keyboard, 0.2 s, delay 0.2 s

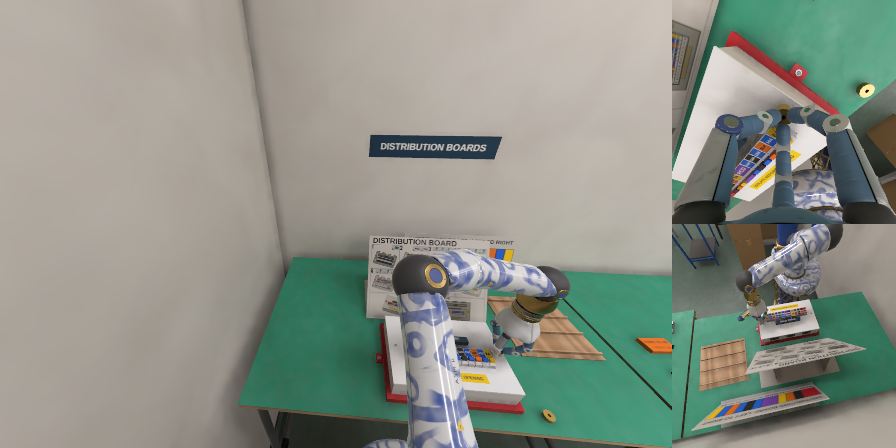R 458 616 362, -2 100 1, 2 1 -100, 10, tips 0 -13 145, 12 6 145, -12 6 145. Base. Camera 720, 0 51 86, 100 0 0

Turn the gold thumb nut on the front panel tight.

> a1 r1 e13 x10 thumb 0 -3 2 index 4 3 3 middle -4 3 3
